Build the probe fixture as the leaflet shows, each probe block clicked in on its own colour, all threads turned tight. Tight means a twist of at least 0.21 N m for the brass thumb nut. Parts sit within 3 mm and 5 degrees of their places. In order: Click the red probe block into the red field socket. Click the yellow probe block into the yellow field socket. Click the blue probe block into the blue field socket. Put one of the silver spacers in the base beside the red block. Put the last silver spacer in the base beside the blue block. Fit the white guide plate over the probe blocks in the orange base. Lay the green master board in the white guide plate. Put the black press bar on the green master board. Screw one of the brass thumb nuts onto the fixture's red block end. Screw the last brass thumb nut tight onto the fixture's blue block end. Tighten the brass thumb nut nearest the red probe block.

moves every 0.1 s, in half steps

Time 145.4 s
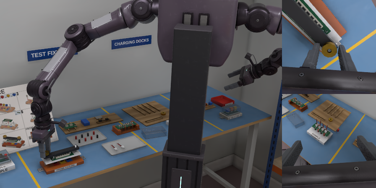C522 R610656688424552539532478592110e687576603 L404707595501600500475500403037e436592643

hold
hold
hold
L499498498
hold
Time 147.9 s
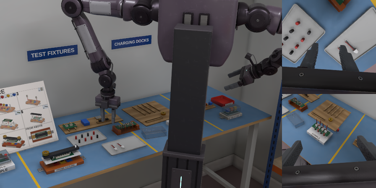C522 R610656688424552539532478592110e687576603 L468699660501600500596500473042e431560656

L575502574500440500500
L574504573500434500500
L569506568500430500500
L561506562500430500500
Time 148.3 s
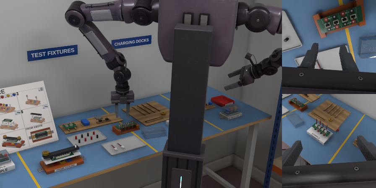C522 R611656688424552539532478592110e687576603 L483700676500600501597500523042e433571662

L563508563500432500500
L569512570498434501500
L574514573500434500500
L575514574500434500500
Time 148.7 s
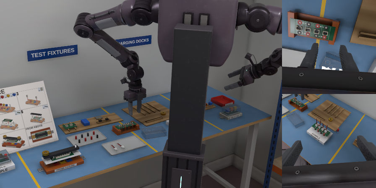C522 R610656688424552539532478592110e687576603 L499703692500600500574500568042e440585671

L575512574500434500500
L575512574500434500500e562558551
L574512573500434500500
L573512575500436500500
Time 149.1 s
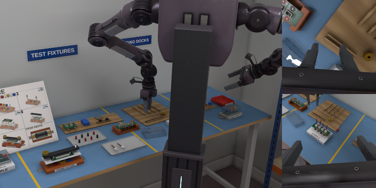C522 R611656688424552539532478592110e687575603 L516706709500600500532500595042e453599681

L573514575500440500500
L575514574500444500500
L573516573502458499500
L566520566502474499500
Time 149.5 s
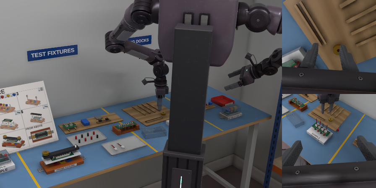C522 R611656688424552539532478592110e687575602 L532710726500600500496500600042e471608690

L545528548500486500500
L521534523
L506522507502500499500
L498506501
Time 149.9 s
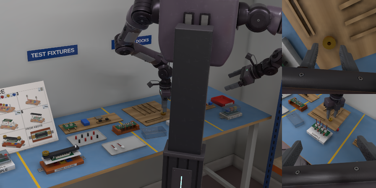C522 R611656688424552539532478592110e687575602 L538715731500600500491500600042e482612693

hold
hold
hold
hold
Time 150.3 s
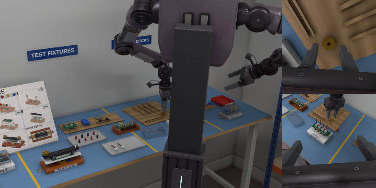C522 R611656688424552539532478592110e687575602 L537716731500600500492500600042e482612692

hold
hold
hold
L496516499
L496530499
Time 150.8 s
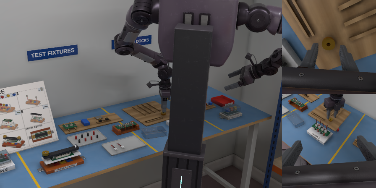C522 R611656688424552539532478592110e687575602 L537717731500600500492500600042e483612692

L497530497
L499522496
L499512496
L498502499
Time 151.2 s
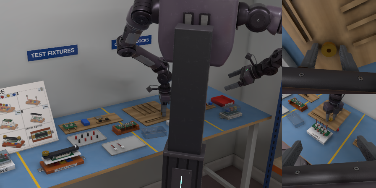C522 R611656688424552539532478592110e687575602 L537722731500600500492500600042e485614692

hold
hold
L498498499500500500477
hold
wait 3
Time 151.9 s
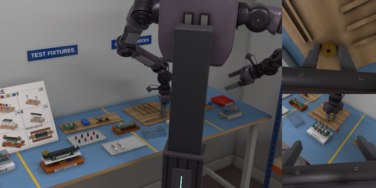C522 R611656688424552539532478592110e687575602 L537722731500600500492500600029e485614692

hold
hold
hold
L499488498
L499470498
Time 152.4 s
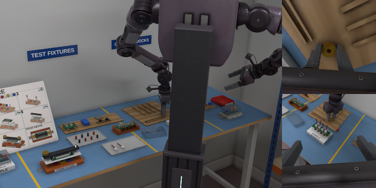C522 R611656688424552539532478592110e687575602 L537721731500600500492500600029e485613692

L498444499500494500500
L496420495500484500500
L482416482500468500500e456478498
L464430460500448500500e441482483
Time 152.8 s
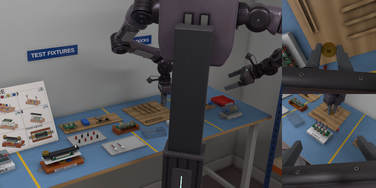C522 R611656688424552539532478592110e687575602 L535706730500600501479499598029e476609692

L445450439500440500500
L433470423498444501500
L429486418498450499500
L427494419499454498500
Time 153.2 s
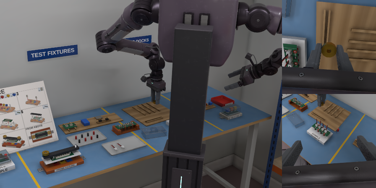C522 R611656688424552539532478592110e687575602 L522698714500600500440500580029e459606681

L427498419500454500500
L429500418500452500500
L429502418500450500500
L429502418500448500500
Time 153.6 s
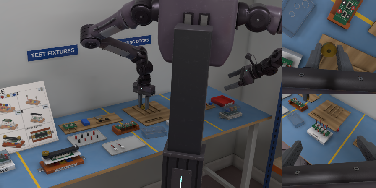C522 R611656688424552539532478592110e687575603 L506698696500600501415499553029e444596668

L429500418499448498500
L429500416499450498500
L429500418500450500500
L429500418500450500500
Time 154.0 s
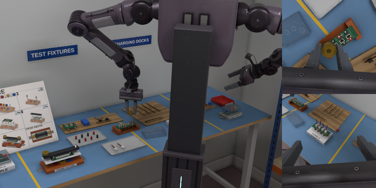C522 R610656688424552539532478592110e687576603 L490699678500600500401500515029e434579660

L429502418500450500500
L431502418500450500500
L430500420500448500500
L430500420500448500500
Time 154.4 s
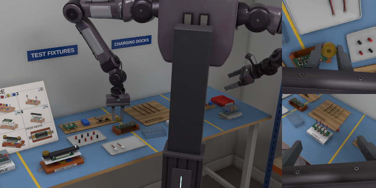C522 R610656688424552539532478592110e687576603 L475699660500600500403500476029e432565659

L429500418502450499500
L429500418502450499500
L429500418500450500500
L429500418500450500500
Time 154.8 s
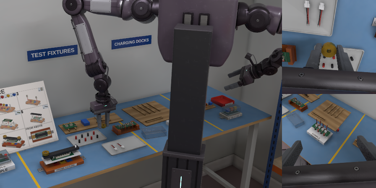C522 R610656688424552539532478592110e687576603 L459699642500600500420500440029e432560659

L431500418500450500500
L432502419500450500500
L430502420500456500500
L431500418500466500500
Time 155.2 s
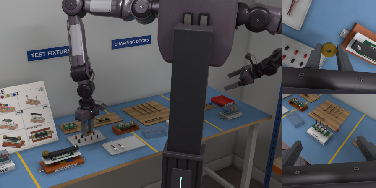C522 R610656688424552539532478592110e687576603 L443700624500600500447500415029e431563657

L441504429501480502500
L459514449501490502500
L477516469
L490508486500500500500
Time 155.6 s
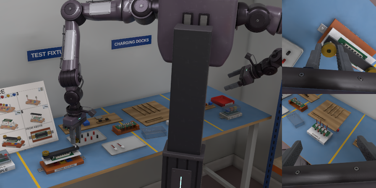C522 R610656688424552539532478592110e687576603 L433702613500600500456500410029e431569653

L499500498
hold
hold
hold
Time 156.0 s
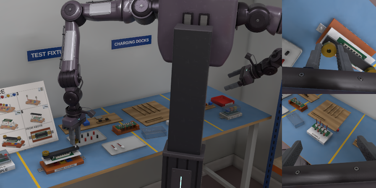C522 R610656688424552539532478592110e687576603 L433702613500600500456500410029e431570653

hold
L501500498
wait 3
L501504498
L501508498
L501510498
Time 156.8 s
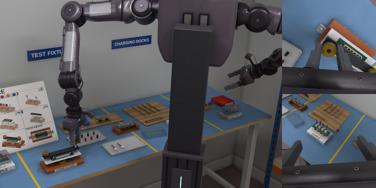C522 R610656688424552539532478592110e687576603 L433703613500600500456500410029e431570653

L501510498
L501510498
L501510498
hold
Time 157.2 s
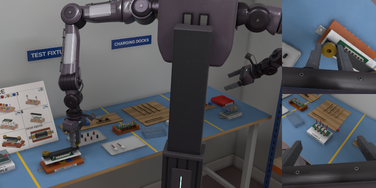C522 R610656688424552539532478592110e687576603 L433706613500600500456500410029e431572652

hold
hold
L499500498500502500500
L499500498500512500500
L499500498500530500500
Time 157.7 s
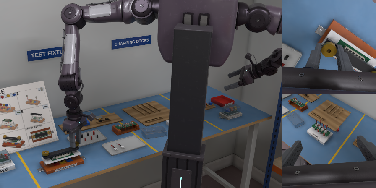C522 R610656688424552539532478592110e687576603 L433706613500600500450500414029e431572652

L499500498500562500500
L499500498500592500500
L499500498500604500500
L500500500500606500500
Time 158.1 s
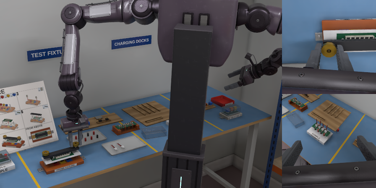C522 R610656688424552539532478592110e687576603 L433706612500600500406500465029e431572652

L500500500501606502500
L502500499502606501500
L502500499500606500500
L502500499500606500500
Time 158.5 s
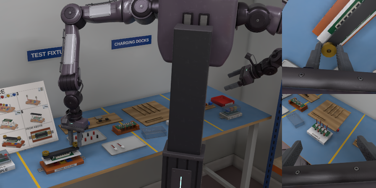C522 R610656688424552539532478592110e687576603 L433706612500600500410500545029e431572652

L502500499500606500500
L502500499500606500500
L502500499502606499500
L502500499502606499500
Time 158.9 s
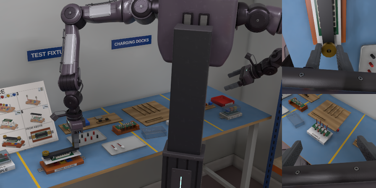C522 R610656688424552539532478592110e687576603 L433706613500600500471500596029e431573652

L502500499500606500500
L501500498501606502500
L501500498502606499500
L501500498500606500500
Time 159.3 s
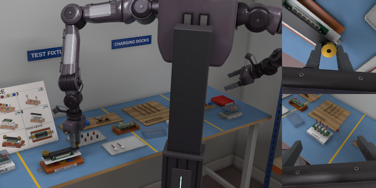C522 R610656688424552539532478592110e687576603 L433706613500600500550500587029e431573652

L501500498500606500500
L501500498502606499500
L501500498500606500500
L501500498500606500500
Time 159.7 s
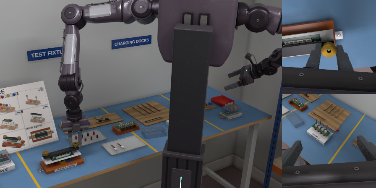C522 R610656688424552539532478592110e687576603 L433706613500600500597500524029e431573652

L501500498500606500500
L501500498500606500500e502506506
L501500498500606500500
L501500498500606500500
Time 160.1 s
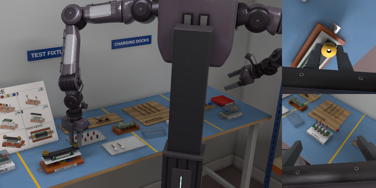C522 R610656688424552539532478592110e687576603 L433706613500600500584500446029e431573653

L501500498500606500500
L501500498500604500510
L501500498500588500508
L499500498500568500500
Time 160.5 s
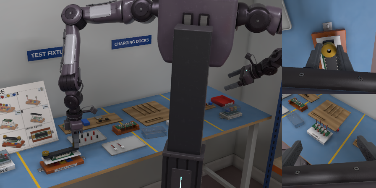C522 R610656688424552539532478592110e687576603 L433706613500600500528500404033e431573653

L499500498500538500500
L499500498
L499500498502502499500
hold
